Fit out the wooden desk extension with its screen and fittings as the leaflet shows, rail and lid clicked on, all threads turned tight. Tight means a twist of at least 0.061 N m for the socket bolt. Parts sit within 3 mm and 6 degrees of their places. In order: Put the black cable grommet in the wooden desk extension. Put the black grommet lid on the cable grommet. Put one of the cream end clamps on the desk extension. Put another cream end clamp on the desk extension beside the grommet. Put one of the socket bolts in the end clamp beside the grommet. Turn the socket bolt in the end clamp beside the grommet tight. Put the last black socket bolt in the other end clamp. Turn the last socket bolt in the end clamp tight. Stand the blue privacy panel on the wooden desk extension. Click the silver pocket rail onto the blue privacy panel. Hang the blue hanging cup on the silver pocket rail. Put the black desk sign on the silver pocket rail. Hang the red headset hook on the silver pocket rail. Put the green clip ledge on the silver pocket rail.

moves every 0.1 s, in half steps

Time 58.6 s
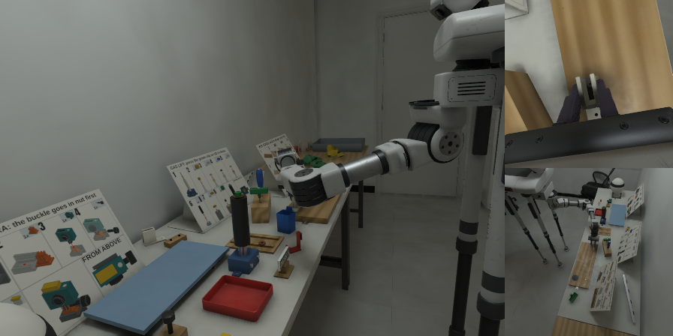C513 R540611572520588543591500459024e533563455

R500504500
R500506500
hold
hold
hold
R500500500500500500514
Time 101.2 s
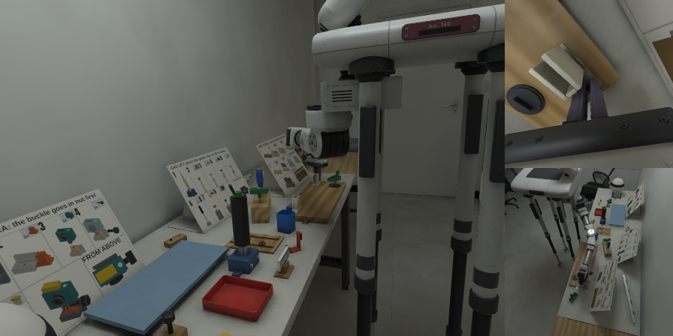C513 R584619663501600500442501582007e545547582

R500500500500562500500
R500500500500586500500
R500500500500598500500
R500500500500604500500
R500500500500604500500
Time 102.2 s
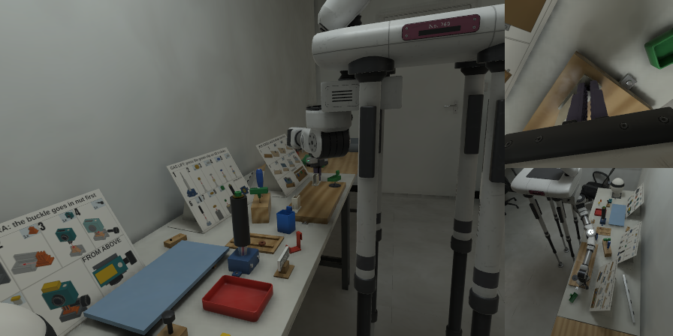C513 R584619663501600500594500534007e545547582

R500500500500604500500
R500500500500604500500
R500500500500606500500
R500500500500606500500
R500500500499604498500
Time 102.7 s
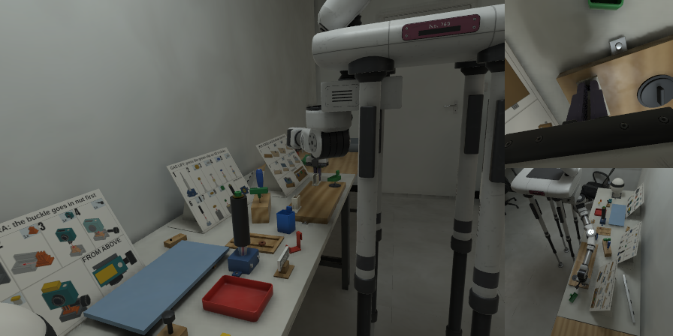C513 R584619663500600500581500441007e545547582

R500500500499604498500
R500500500500604500500
R500500500500604500500
R500500500500606500500
R500500500500606500500
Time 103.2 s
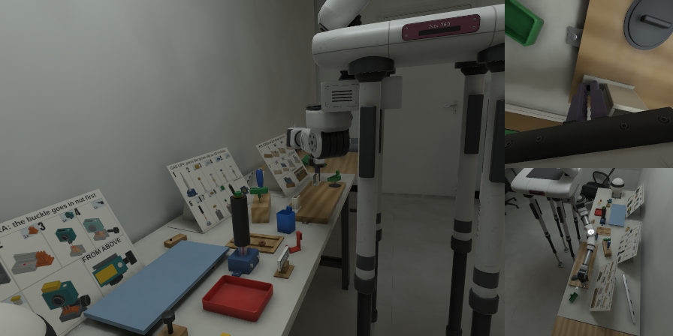C513 R584619663501600500496500400007e545548582

R500500500500604500500
R500500500500604500500
R500500500499604498500
R500500500499604498500
R500500500500604500500
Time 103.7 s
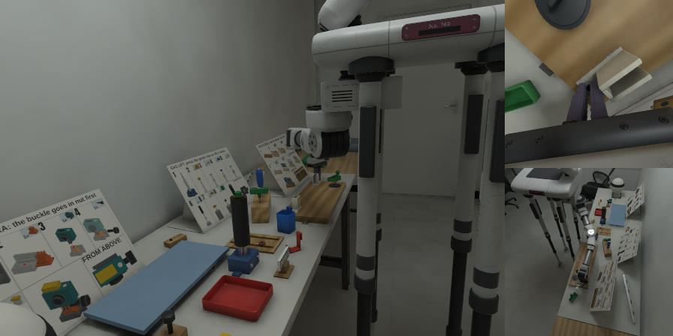C513 R584619663501600500415501447007e545548582

R500500500500606500500
R500500500500600500510
R500500500500574500504
R500500500500546500500
R500500500500522500500
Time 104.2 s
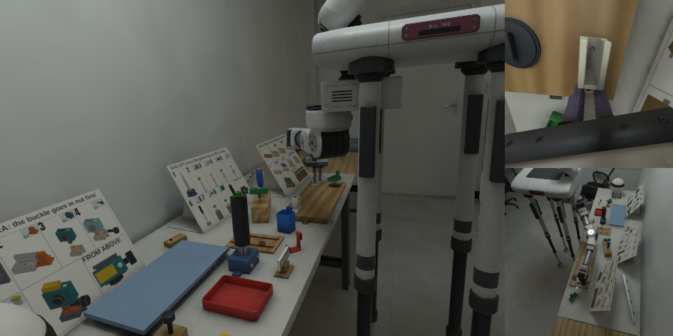C513 R584619663501600500401501512017e545548582

hold
hold
hold
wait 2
R500500500500468500500
R500500500500436500500
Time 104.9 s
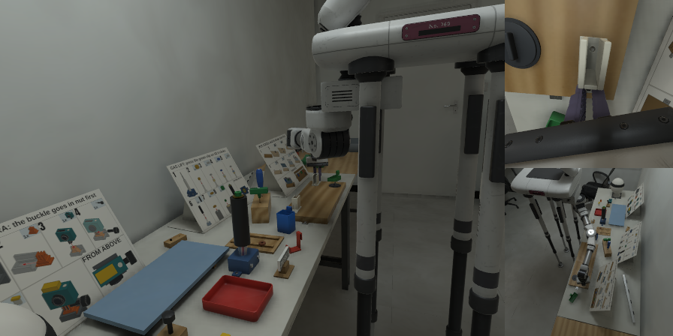C513 R584619663501600500400501504011e545548582

R500500500500414500500
R500500500500402500500
R500500500500396500500
R500500500500396500500
R500500500500396500500
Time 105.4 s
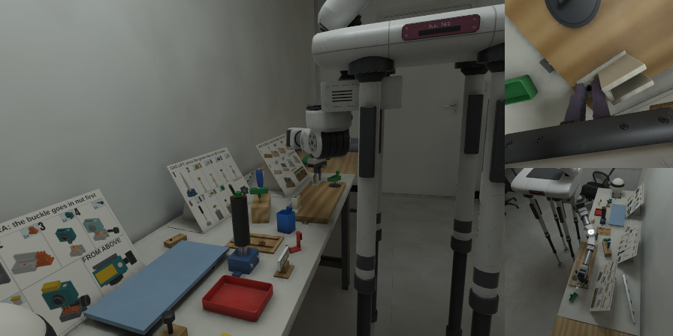C513 R584619663501600500427501431011e545548582

R500500500500394500500
R500500500500394500500
R500500500500396500500
R500500500500396500500
R500500500500394500500
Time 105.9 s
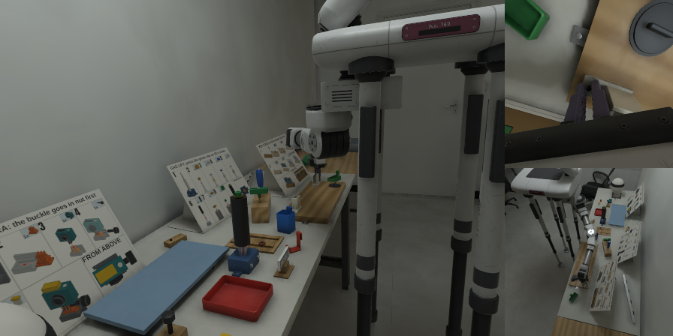C513 R584619663501600500516500401011e545548582

R500500500500394500500
R500500500498396501500
R500500500500396500500
R500500500500396500500
R499500498500396500500
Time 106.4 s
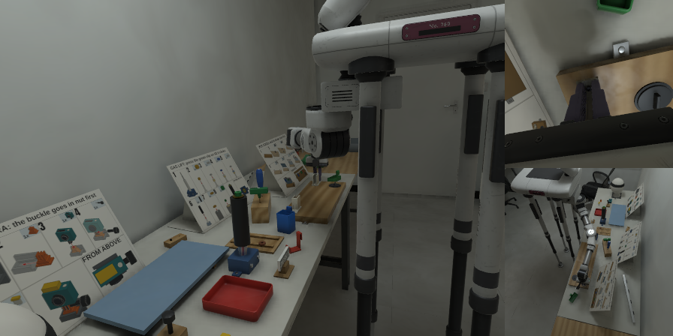C513 R584619663501600500595499468011e545547582

R500500500500394500500
R500500500500394500500
R500500500500394500500
R500500500500396500500
R500500500500396500500
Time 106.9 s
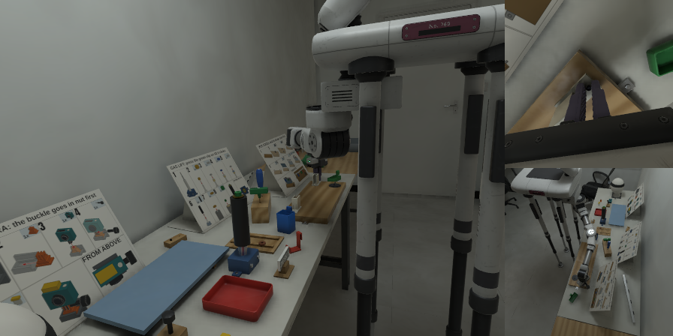C513 R584619663501600500579499561011e545547582

R500500500500396500500
R500500500500394500500
R500500500500394500500
R500500500498396501500
R498498501498396501500
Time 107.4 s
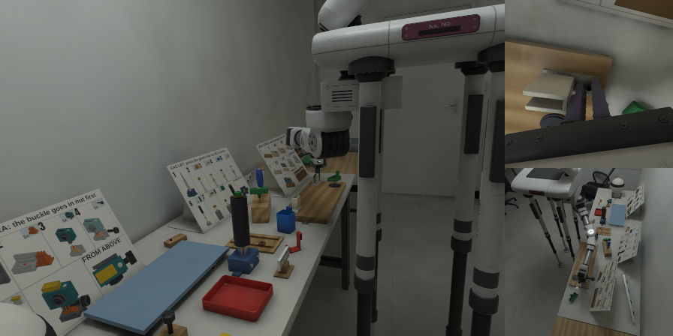C513 R584619663501600500503500600011e545547582

R500498500500400500489
R500500500500426500500
R500502500500454500500
R500500500500478500500
hold
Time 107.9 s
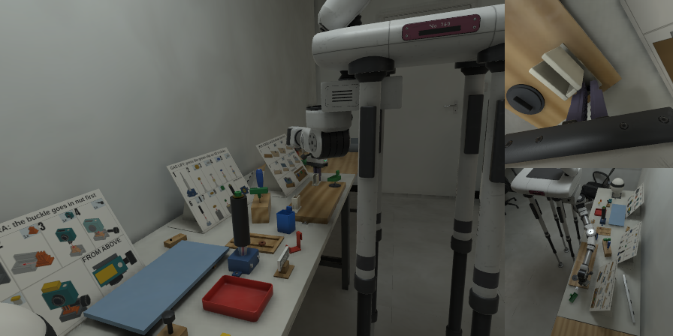C513 R584619663501600500439501579007e545547582

hold
hold
hold
R500500500500532500500
R500500500500564500500
R500500500500586500500
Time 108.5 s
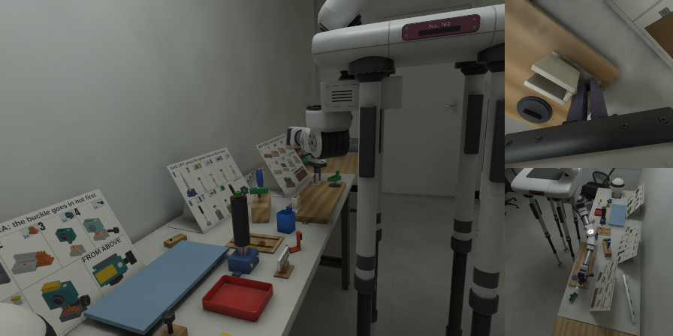C513 R584619663501600500467501594007e545547582

R500500500500598500500
R500500500500602500500
R500500500500604500500
R500500500500606500500
R500500500500606500500
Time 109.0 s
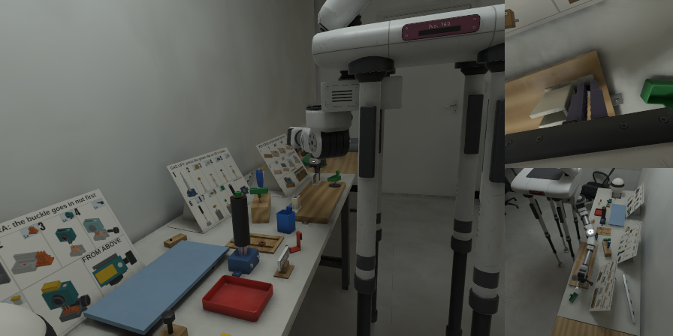C513 R584619663501600500559500581007e546547582

R500500500500604500500
R500500500499604498500
R500500500499604498500
R500500500500606500500
R500500500502606499500
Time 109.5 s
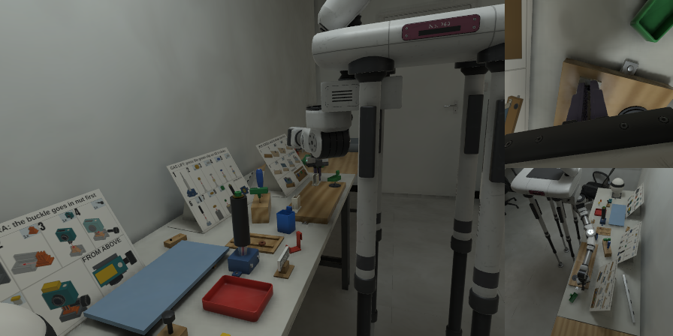C513 R584619663501600499600499506007e546547582

R500500500502604499500
R500500500500604500500
R500500500500604500500
R500500500500606500500
R500500500500606500500
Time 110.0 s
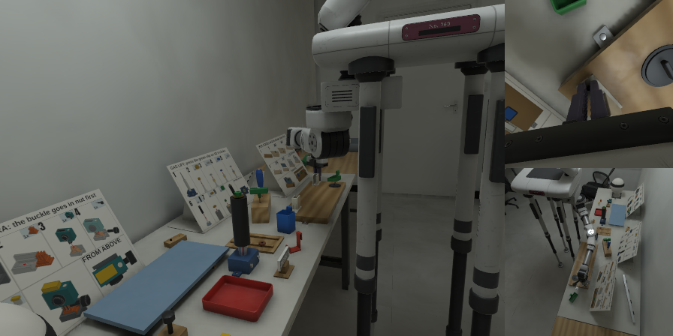C513 R584619663501600500553500415007e545547582

R500500500500604500500
R500500500500604500500
R500500500500604500500
R500500500500606500500
R500500500500606500500
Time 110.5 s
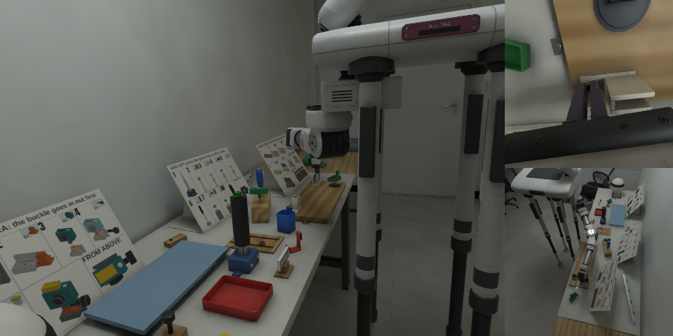C513 R584619663501600500459501409007e545547582

R500500500500604500500
R500500500500604500500
R500500500500604500500
R500500500500606500500
R500500500500600500510
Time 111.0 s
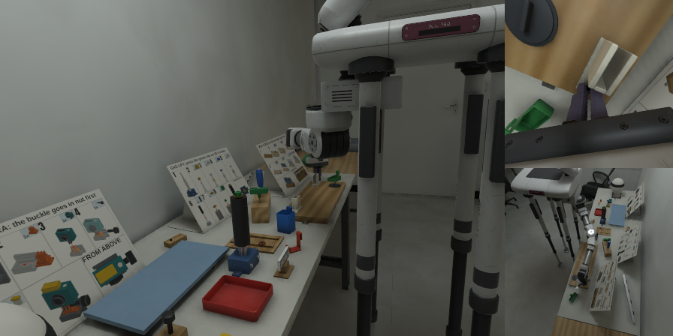C513 R584619663501600500404501474007e545548582

R500500500500574500504
R500500500500546500500
R500500500500522500500
hold
hold
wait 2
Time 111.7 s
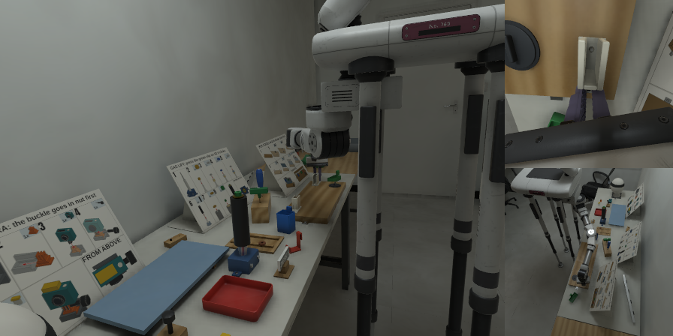C513 R584619663501600500401501513011e545548582

R500500500500468500500
R500500500500436500500
R500500500500414500500
R500500500500402500500
R500500500500396500500
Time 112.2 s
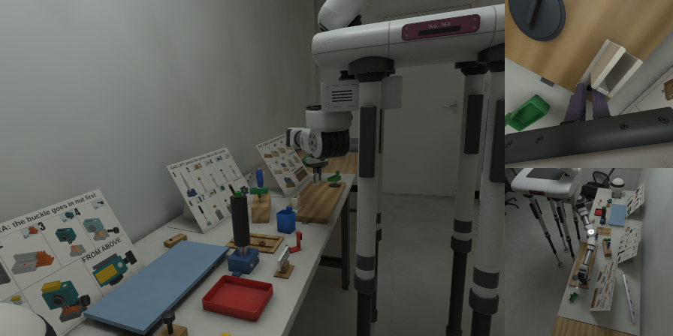C513 R584619663501600500407501464011e545548582

R500500500500396500500
R500500500500396500500
R500500500500396500500
R500500500500394500500
R500500500500394500500
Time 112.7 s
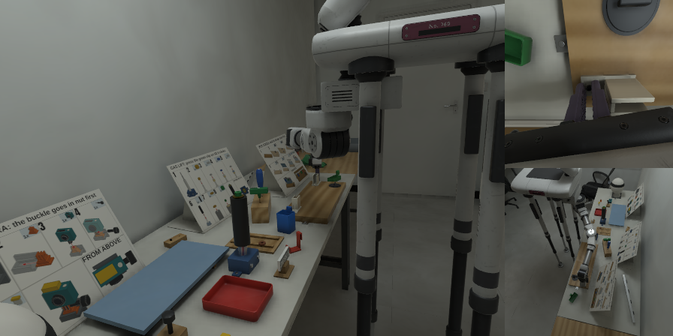C513 R584619663501600500487501401011e545547582

R500500500500396500500
R500500500500396500500
R500500500500396500500
R500500500500396500500
R500500500500394500500
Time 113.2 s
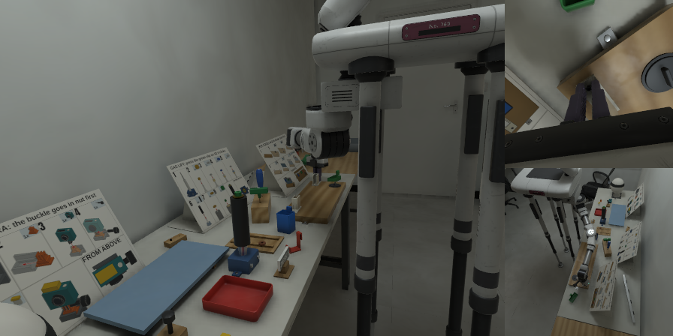C513 R584619663501600500575500434011e545547582

R500500500500394500500
R500500500500396500500
R500500500500396500500
R500500500500396500500
R500500500500394500500
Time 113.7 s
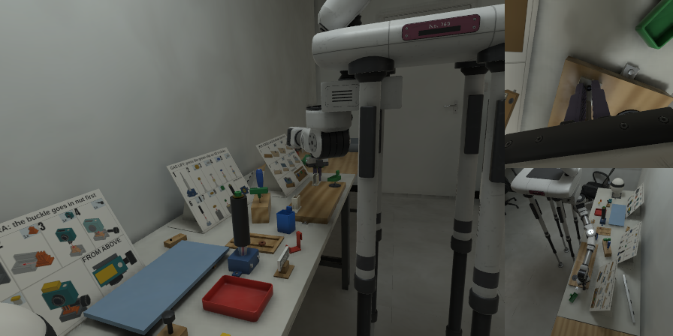C513 R584619663501600500597499525011e545547582

R500500500500394500500
R500500500500396500500
R500500500500396500500
R500500500500396500500
R500500500500394500500
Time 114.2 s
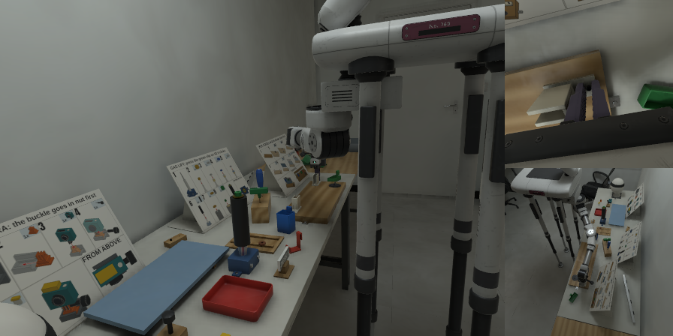C513 R584619663501600500542500591011e545547582

R500500500500394500500
R500500500500396500500
R500500500500400500489
R500500500500426500500
R500500500500456500500
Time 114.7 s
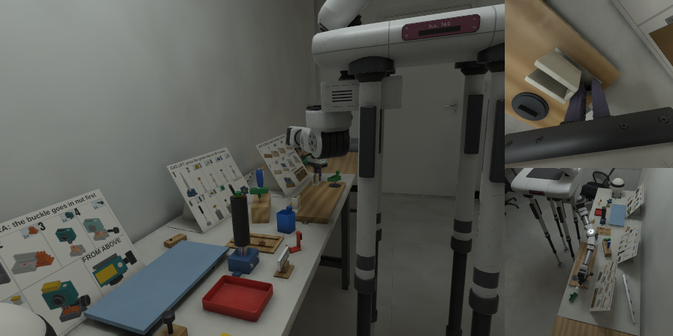C513 R584619663501600500447500585011e545546582

R500500500500480500500
hold
hold
hold
hold
R500500500500530500500
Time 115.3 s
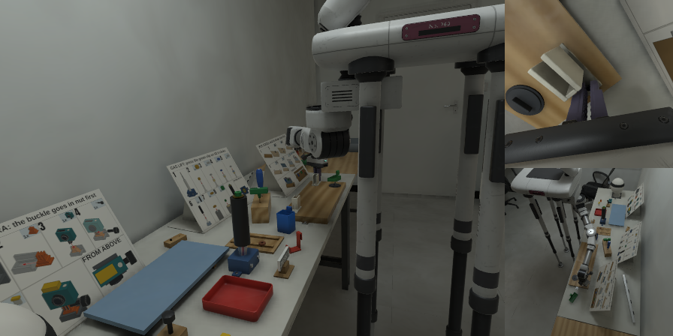C513 R584619663501600500442500582007e545546582

R500500500500562500500
R500500500498584501500
R500500500498598501500
R500500500500604500500
R500500500500604500500
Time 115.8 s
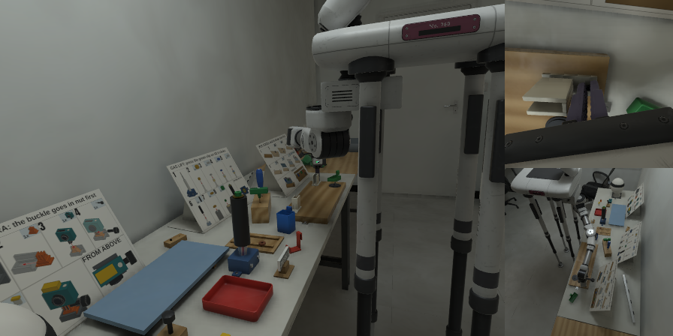C513 R584619663501600500523500597007e546547582

R500500500500604500500
R500500500500606500500
R500500500500606500500
R500500500500604500500
R500500500499604498500
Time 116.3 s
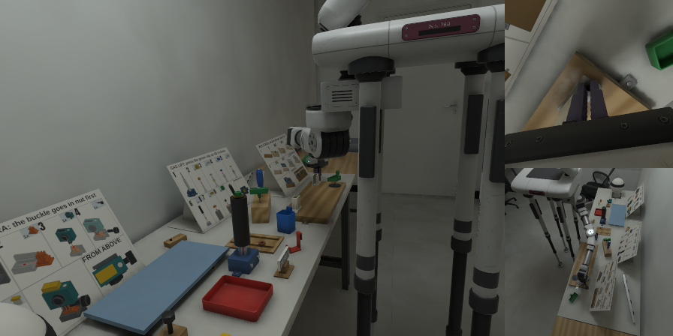C513 R584619663501600500594500535007e545547582

R500500500499606498500
R500500500500606500500
R500500500500604500500
R500500500500604500500
R500500500500604500500
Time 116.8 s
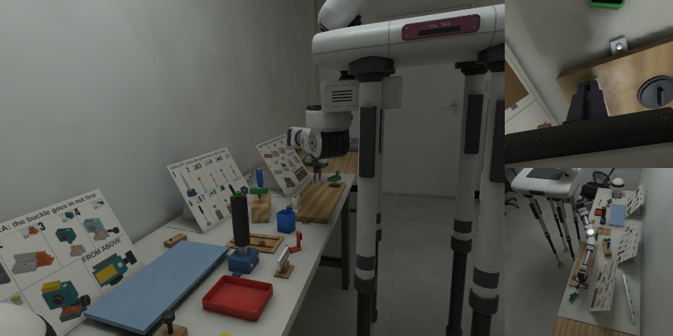C513 R584619663500600500581500442007e546547582

R500500500500604500500
R500500500500606500500
R500500500499606498500
R500500500499604498500
R500500500500604500500
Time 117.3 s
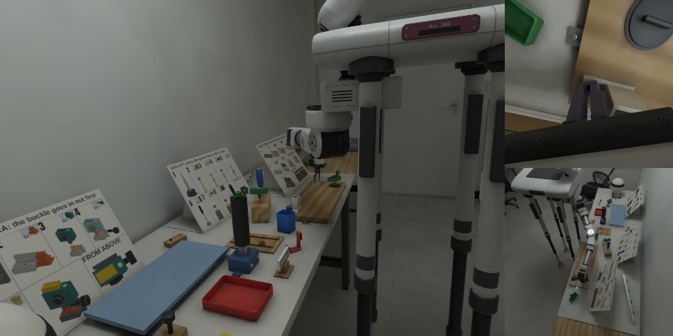C513 R584619663501600500497500400007e545547582

R500500500500606500500
R500500500500606500500
R500500500500604500500
R500500500500604500500
R500500500500604500500
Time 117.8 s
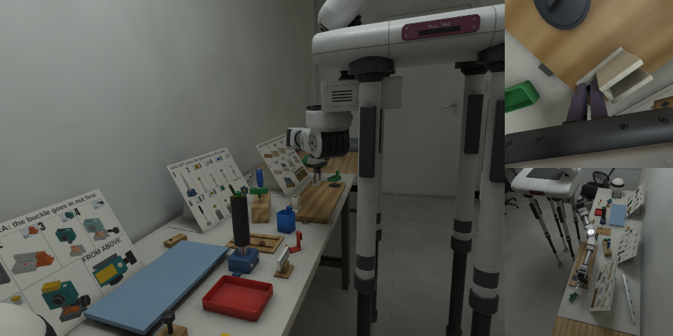C513 R584619663501600500421501439007e545548582

R500500500500604500500
R500500500500600500510
R500500500500576500504
R500500500500546500500
R500500500500520500500
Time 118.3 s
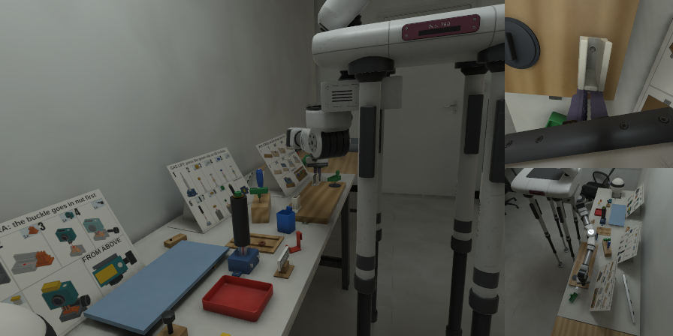C513 R584619663501600500401501512010e545548582

hold
hold
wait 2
R500500500500470500500
R500500500500438500500
R500500500500414500500
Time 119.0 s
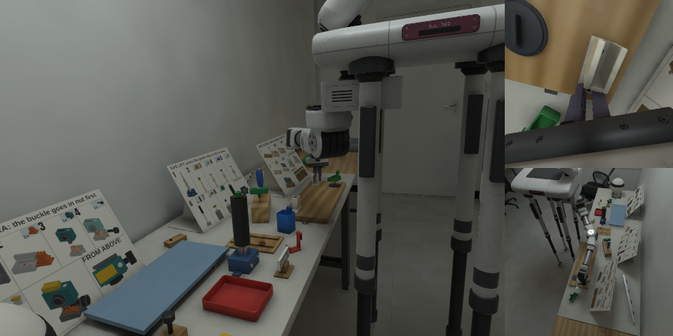C513 R584619663501600500400501490011e545548582

R500500500500402500500
R500500500500396500500
R500500500500396500500
R500498500500396500500
R500498500500394500500
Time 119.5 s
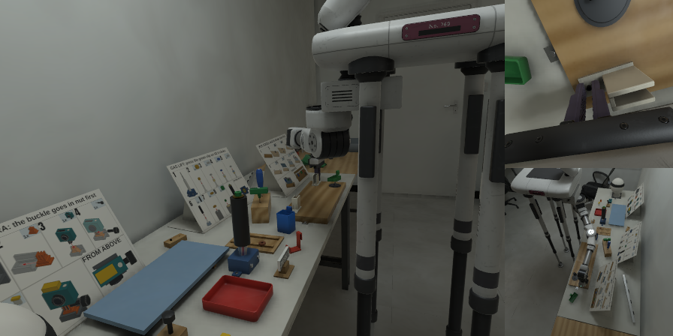C513 R584619663501600500459501409011e545547582

R500500500500394500500
R500500500500396500500
R500500500500396500500
R500500500500396500500
R500500500500396500500
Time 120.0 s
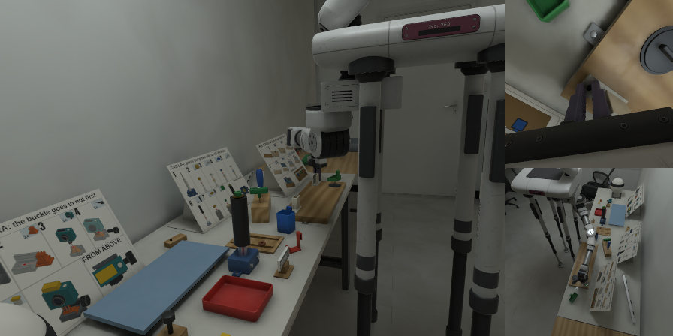C513 R584619663501600500544500410011e545547582

R502500499500396500500
R502500499500394500500
R500500500500394500500
R500500500500396500500
R500500500500396500500
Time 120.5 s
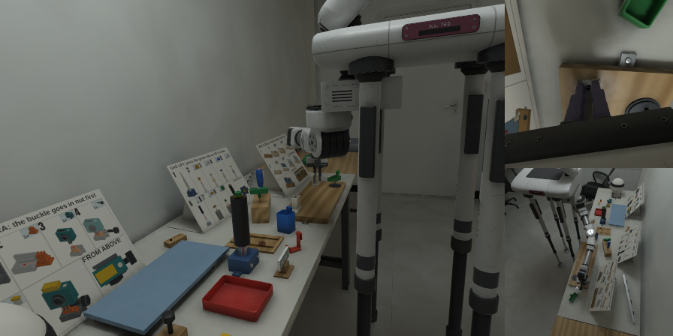C513 R584619663501600499599499486011e546547582

R500500500500396500500
R500500500500396500500
R500500500500394500500
R500500500501394502500
R500500500500396500500
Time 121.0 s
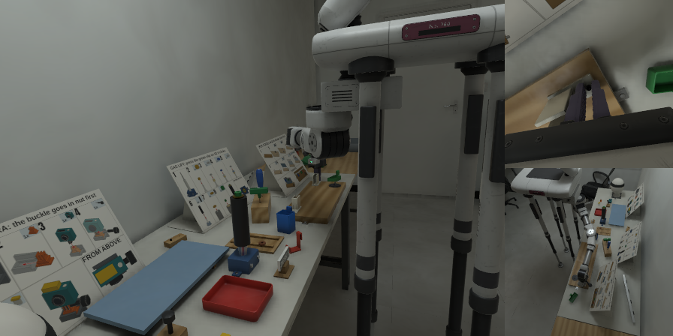C513 R584619663501600500566499575011e545547582

R498500501500396500500e501506502
R498500501498394501500
R500500500498396501500
R502500499500396500500
R500500500500400500489
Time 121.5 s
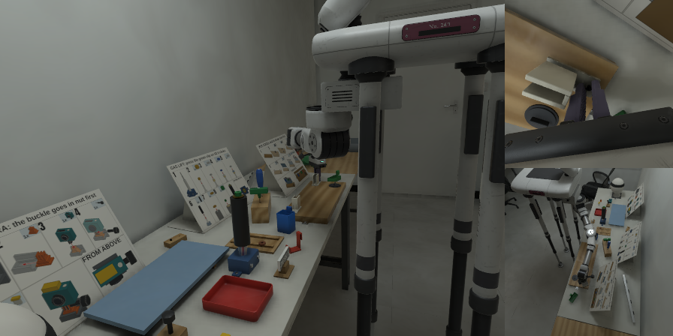C513 R584619663501600500466501594011e545547582

R500500500500426500500
R500500500500456500500
R500500500500480500500
hold
hold
R500500500500500500500
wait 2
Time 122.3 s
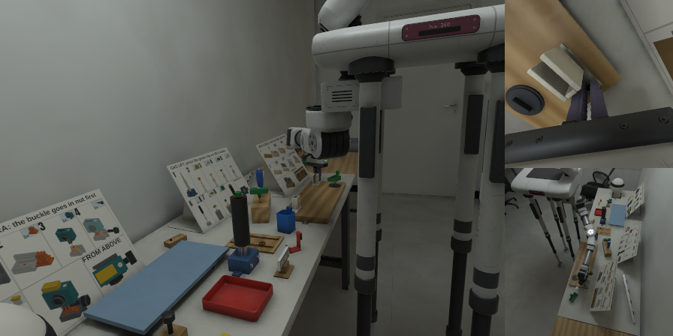C513 R584619663501600500440501580007e545547582

R500500500500530500500
R500500500500562500500
R500500500500586500500
R500500500500598500500
R500500500500602500500
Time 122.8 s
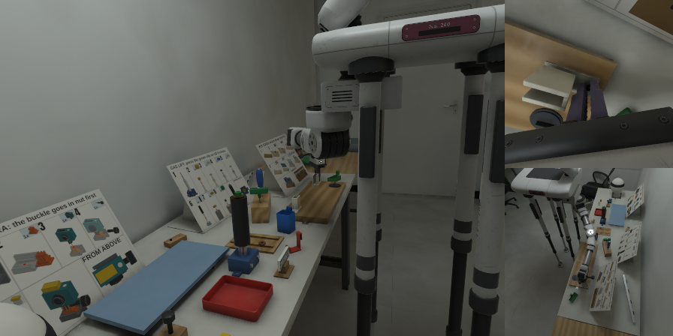C513 R584619663501600500495500600007e546547582

R500500500500604500500
R500500500500606500500
R500500500500604500500
R500500500500604500500
R500500500500604500500
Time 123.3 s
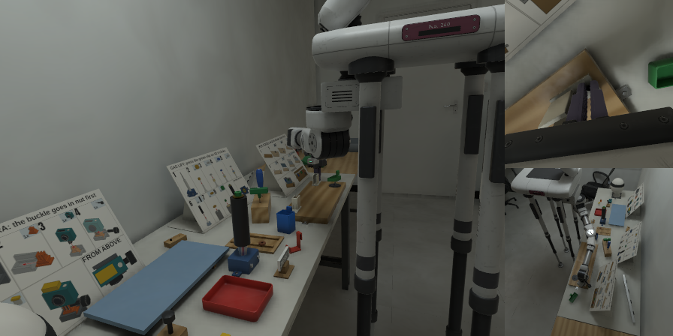C513 R584619663501600500573500568007e546548582

R500500500500604500500
R500500500499606498500
R500500500499606498500
R500500500500604500500
R500500500502604499500
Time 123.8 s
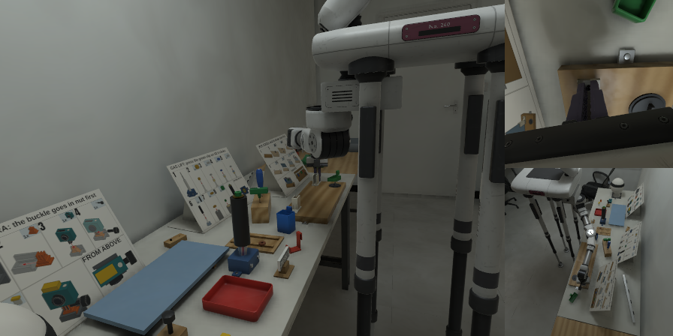C513 R584619663501600500595499468007e546548582

R500500500502604499500
R500500500500604500500
R500500500500604500500
R500500500500606500500
R500500500500606500500
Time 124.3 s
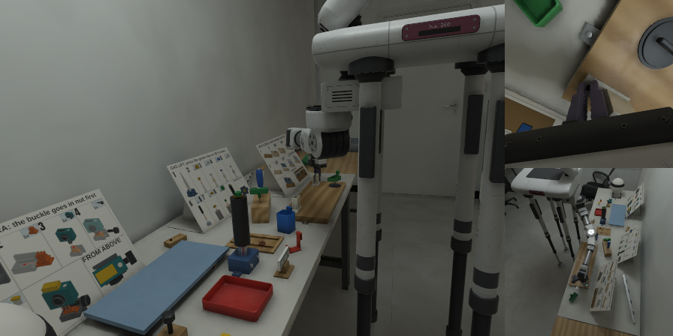C513 R584619663501600500526500403007e545548582

R500500500500604500500
R500500500500604500500
R500500500500604500500
R500500500500604500500
R500500500500604500500
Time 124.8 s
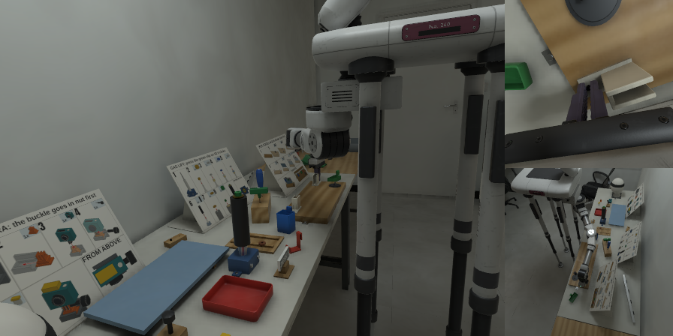C513 R584619663501600500435501424007e545548582

R500500500500606500500
R500500500500606500500
R500500500500600500510
R500500500500574500503
R500500500500544500500
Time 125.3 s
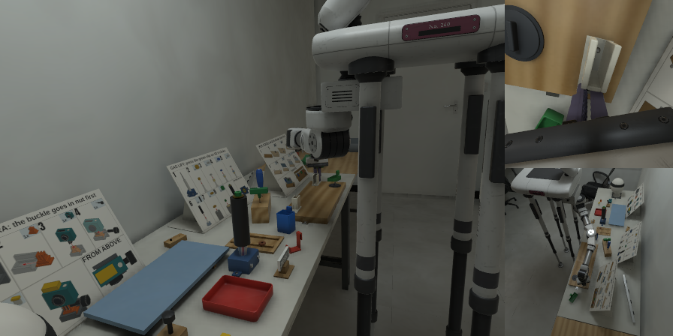C513 R584619663501600500400501503007e545548582

R500500500500520500500
hold
hold
hold
hold
R500500500500470500500
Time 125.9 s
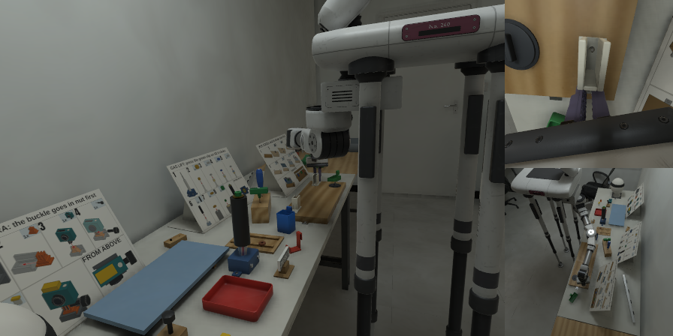C513 R584619663501600500400501509010e545548582

R500500500500438500500
R500500500500416500500
R500500500500404500500
R500500500500398500500
R500500500500396500500
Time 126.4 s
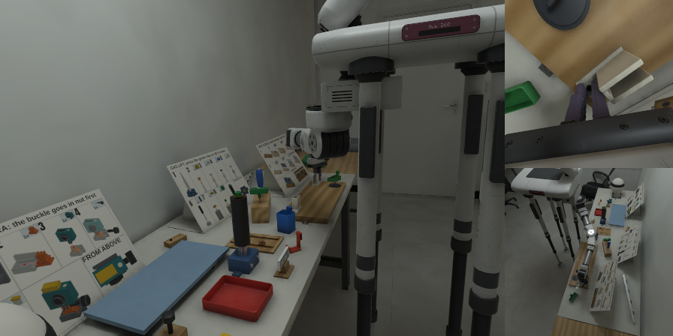C513 R584619663501600500427501432010e545548582

R500500500500396500500
R500500500500396500500
R500500500500396500500
R500500500500396500500
R500500500500396500500
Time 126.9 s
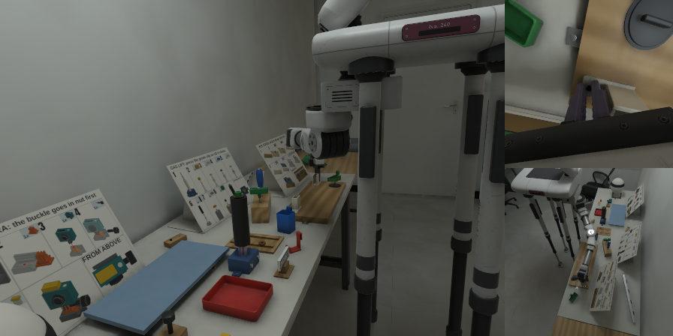C513 R584619663501600500505500400010e545548582

R500500500500396500500
R500500500500396500500
R500500500500396500500
R500500500500396500500
R500500500500396500500
